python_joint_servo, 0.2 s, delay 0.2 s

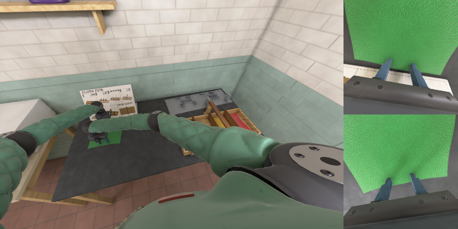R joints 58 -12 -90 50 61 -75 75, 749 335 19, 0 0 -100, -15 -99 0, 50. L joints 67 29 -95 53 -98 62 18, 956 305 19, 3 -1 -100, 15 99 0, 50. Torso joints 928. Base. Head -20 48. Camera 143 -20 864, 62 -23 -75, -34 -94 1
right.servo_j([1.011, -0.212, -1.576, 0.871, 1.059, -1.305, 1.301])
right.gripper.move(0.050)
left.servo_j([1.163, 0.502, -1.666, 0.921, -1.708, 1.082, 0.321])
left.gripper.move(0.050)
torso.move(0.928)
base.move(0.000, 0.000, 0.000)
head.move(-0.350, 0.837)

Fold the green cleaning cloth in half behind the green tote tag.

right.servo_j([1.007, -0.215, -1.576, 0.861, 1.057, -1.301, 1.296])
left.servo_j([1.158, 0.497, -1.666, 0.911, -1.708, 1.077, 0.317])
